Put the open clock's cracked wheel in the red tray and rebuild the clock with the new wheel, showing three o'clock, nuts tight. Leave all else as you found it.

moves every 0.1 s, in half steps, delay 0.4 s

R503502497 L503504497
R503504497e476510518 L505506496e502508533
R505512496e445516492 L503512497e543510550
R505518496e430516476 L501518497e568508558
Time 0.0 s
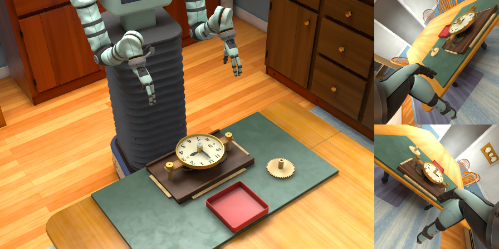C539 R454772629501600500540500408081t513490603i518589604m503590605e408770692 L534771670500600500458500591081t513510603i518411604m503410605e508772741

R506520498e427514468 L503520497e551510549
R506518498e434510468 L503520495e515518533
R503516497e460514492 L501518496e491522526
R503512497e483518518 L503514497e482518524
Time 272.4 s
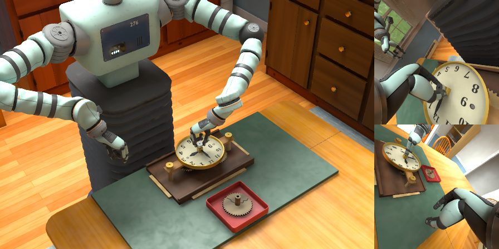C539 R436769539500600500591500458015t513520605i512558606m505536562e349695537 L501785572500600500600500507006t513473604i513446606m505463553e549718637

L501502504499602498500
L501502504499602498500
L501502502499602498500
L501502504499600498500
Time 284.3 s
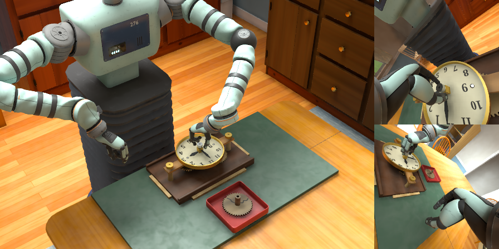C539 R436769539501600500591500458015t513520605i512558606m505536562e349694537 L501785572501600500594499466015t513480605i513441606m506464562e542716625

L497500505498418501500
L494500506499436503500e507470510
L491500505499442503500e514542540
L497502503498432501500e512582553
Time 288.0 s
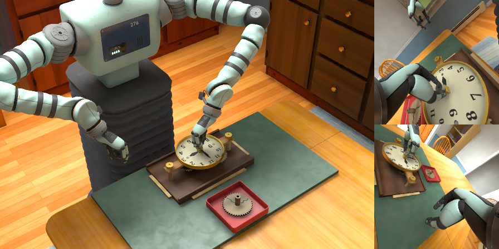C539 R436769539501600501591500458015t513520605i512558606m505536562e349695537 L501785572500600500567500574006t513473604i513447605m506463553e552703639

L499500503500598500500e459512437
L499500503499600498500
L501500504499600498500
L501500504500598500500
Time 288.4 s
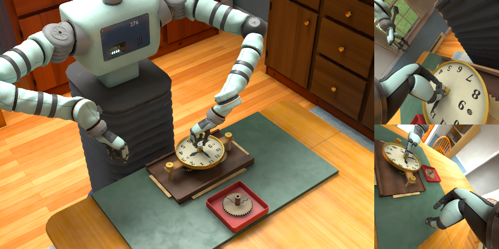C539 R436769539500600500591500458015t513520605i512558606m505536562e349694537 L501785572500600500597500523006t514473604i513447605m506463553e549714636

L501502502499598498500e445488438
L501500502499600498500
L501500504501598497500
L501502504499598498500
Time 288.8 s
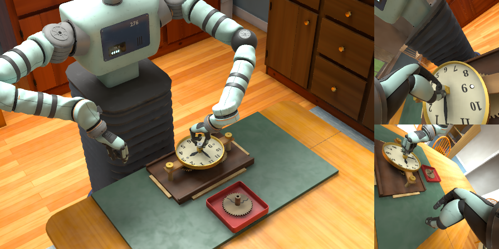C539 R436769539500600500591500458015t513520605i512558606m505536562e349694537 L501785572499600499586500449006t513473604i513447605m506463553e539717623

L501500504499598498500t499486495
L501500504499588498500e482482483
L501500502499564498500
L501500502499536498500
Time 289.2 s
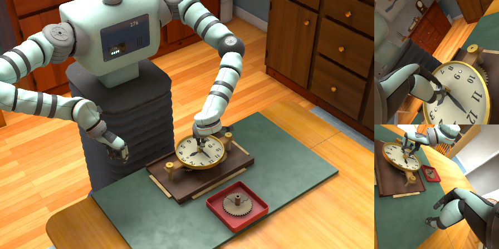C539 R436769539501600500591500458015t513520605i512558606m505536562e349694537 L501785572499600500527501404006t514474604i513447605m506463553e528716611

L501500504500514500500
L501500502500504500500
hold
hold
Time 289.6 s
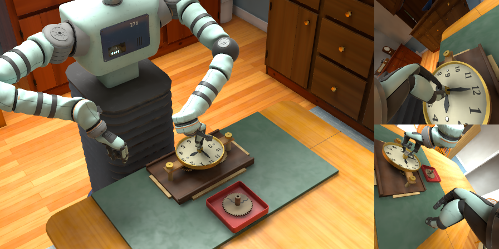C539 R436769539501600501591500458015t513520605i512558606m505536562e349695537 L501785572500600500464500407006t512474604i513447605m506463553e524715608

L501500504500534500500
L501500504500572500500t502486495
L499500504498582501500
L501500504498580501500
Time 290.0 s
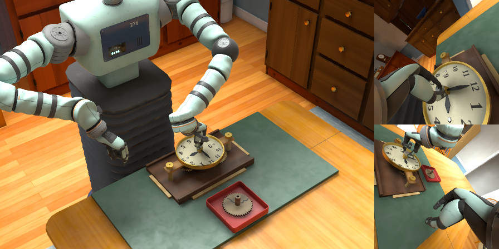C539 R436769539501600500591500458015t513520605i512558606m505536562e349695537 L501785572500600501457501410006t512474604i513448605m506463553e524715608

L501500502500564500500
L501500502500542500500
L501500502500520500500
hold
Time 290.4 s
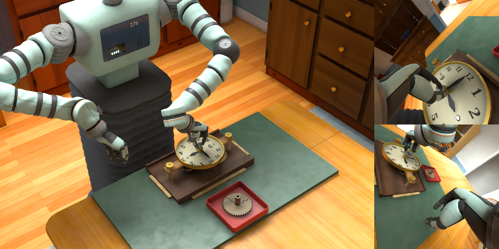C539 R436769539501600501591500458015t513520605i512558606m505536562e349695537 L501785572500600500423500436007t513474604i513448605m506463553e525717610

hold
L501500502500526500500
L501500502500550500500
L501500502498548501500e520530531
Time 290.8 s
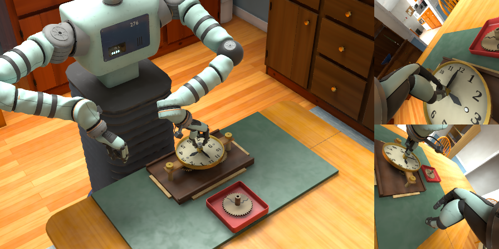C539 R436769539501600500591500458015t513520605i512558606m505536562e349695537 L501785572500600501406500466007t514474604i513448605m506463553e528721613

L501500502498538501500
L501500504499520498500
L501500502499506498500
Lt497485496
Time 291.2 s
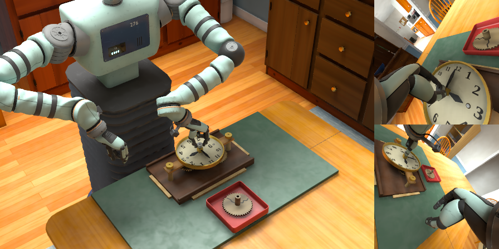C539 R436769539501600501591500458015t513520605i512558606m505536562e349695537 L501785572500600501401500484007t514474604i513448605m506463553e530723616

hold
Lt498489497i502511496
L501500502500492500500t500496499i500504499
L501502502500482500500t501500499i500499500
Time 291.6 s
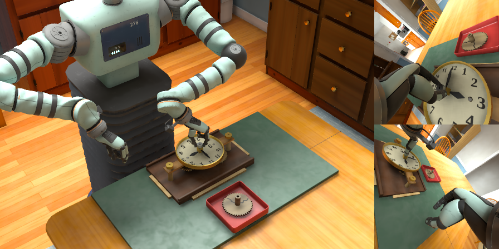C539 R436769539501600501591500458015t513520605i512558606m505536562e349694537 L501785572501600501400501502007t515475604i513448605m506463553e532728619

L501502502498468501500t501501499i500499500
L501500504500450500500t501502500i501498500
L501500502501426502500t501502500i500498500
L501502502501406502500t501503500i500497500
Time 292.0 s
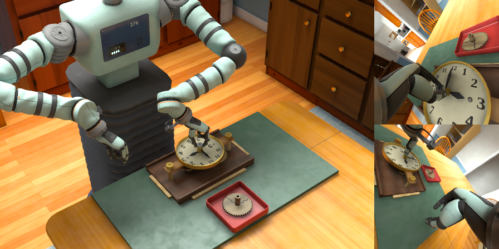C539 R436769539501600500591500458015t513520605i512558606m505536562e349694537 L501785572501600501400501499007t514475604i513448605m506463553e532727619

L501502502500398500500t500502500i500497500m500500501e475466472
L501500502500398500500t499502500i500497500m500501504
L501500504500398500500t498501500m500500505
L501500504500398500500m500500505
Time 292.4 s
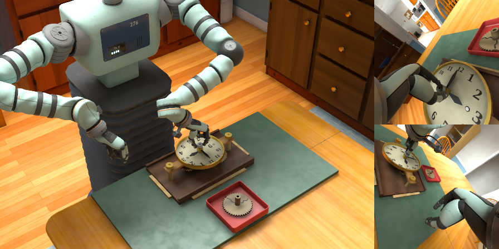C539 R436769539501600500591500458015t513520605i512558606m505536562e349694537 L501785572500600500408500461011t515478604i514445605m506463553e528720612

L501502502500400500500i499499500m499500505
L501502502498400501500
L501502504498398501500m500500503
L501502504501406502500
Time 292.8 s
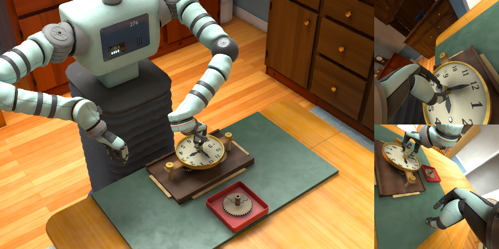C539 R436769539501600500591500458015t513520605i512558606m505536562e349694537 L501785572500600500464500407015t514480604i513442605m506463557e524715608

L501500504501444502500m500500501
L501500504498482501500
L501502502498498501500
hold
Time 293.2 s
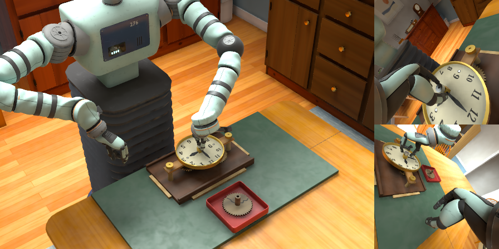C539 R436769539501600501591500458015t513520605i512558606m505536562e349694537 L501785572501600500541500409015t513480604i513441605m505463561e529715612

hold
hold
hold
hold
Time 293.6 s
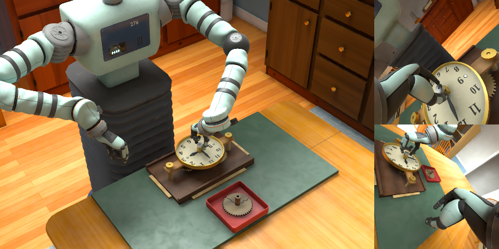C539 R436769539501600500591500458015t513520605i512558606m505536562e349694537 L501785572500600500563500422015t513480604i513441605m505463562e533715616

Lt499498500i500502500
Lt499496500i500505500
hold
Lt500497500i500505500
Lt500497500i500505500
Li500500499
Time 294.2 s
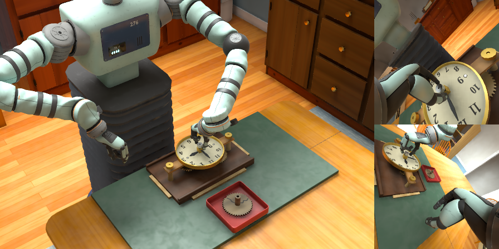C539 R436769539501600500591500458015t513520605i512558606m505536562e349694537 L501785572500600500563500422014t513479604i513442605m505463562e533716616

Lt500497501i500499500
Lt500498500i501506499
Lt501492498i502513497m500500498
Lt502486495i503518494m500500497
L501502502500504500500
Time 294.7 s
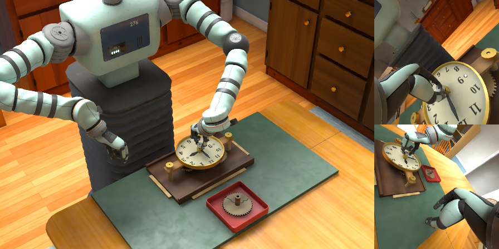C539 R436769539501600500591500458015t513520605i512558606m505536562e349694537 L501785572500600500563500422008t513475604i513445605m505463562e533716616

L501502502500524500500t502485495i503518494m500500497
L501502504500546500500t501485495
L501500502500548500500m500500497
L501500502499538498500
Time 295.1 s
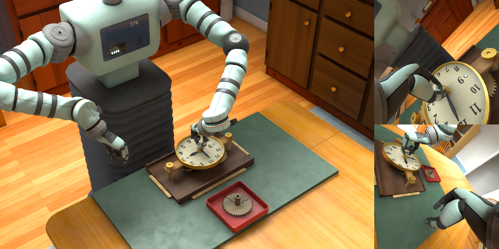C539 R436769539501600500591500458015t513520605i512558606m505536562e349694537 L501785572500600500562500422006t513474604i513447605m505463560e533716616

L501502504499520498500
L501502504500506500500m500500498
hold
hold
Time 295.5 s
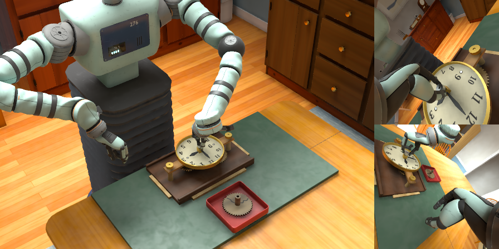C539 R436769539501600501591500458015t513520605i512558606m505536562e349694537 L501785572499600500536501407006t514474604i514447606m505463557e529716612

L501502504500536500500t499485495m500500498e488486487
L501502504498572501500
L499500503500584500500
L498500501500582500500t498486495i501515494m500499499
L494502502500564500500
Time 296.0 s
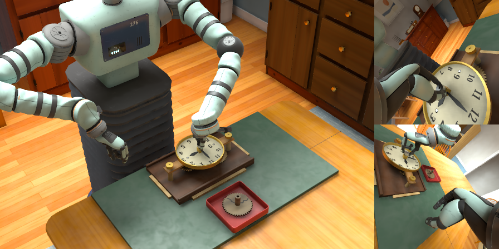C539 R436769539501600501591500458015t513520605i512558606m505536562e349694537 L501785572500600500531500405006t515474604i514448606m505463555e528716611

L493502504500542500500t496489496i501513495
L493500504500522500500t495488496i503514495
Lt494487496i503515495
Lt493487496i503515494
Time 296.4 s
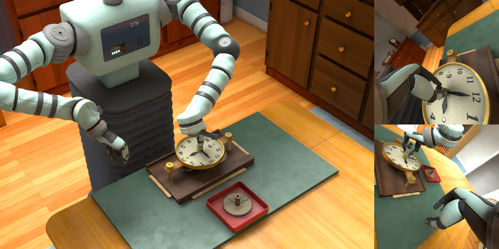C539 R436769539500600501591500458015t513520605i512558606m505536562e349694537 L502785572500600500473500404004t516473604i514450605m505463553e524715608

hold
L499500503t492489496i501514494
hold
hold
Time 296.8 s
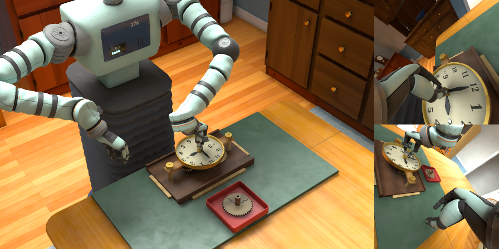C539 R436769539500600501591500458015t513520605i512558606m505536562e349694537 L502785572500600500455501411004t518472604i514450605m505462553e524715608

L493502504500500500500
hold
hold
hold
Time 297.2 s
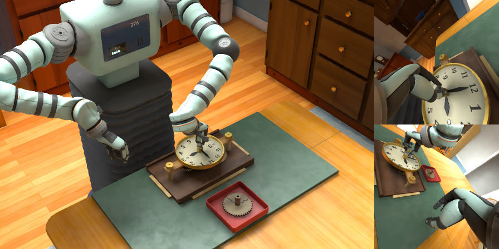C539 R436769539500600501591500458015t513520605i512558606m505536562e349694537 L502785572500600500455501411003t516472604i514451605m505462553e524715608

Lt497494498i501506498
L489500505t500499500i500501500
L489500505499500503500t500501500i500499500
Lt499501500i500499500
Lt498502499i500500499
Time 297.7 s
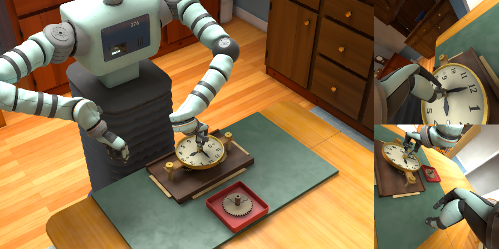C539 R436769539500600501591500458015t513520605i512558606m505536562e348694537 L502785572501600500455501411002t515472604i514452604m505462553e524715608

Lt498502499i500500499
Lt498506500i500495500m500501503
Lt497506500i499494500m500501506
Lt498504501i499493500m500502506
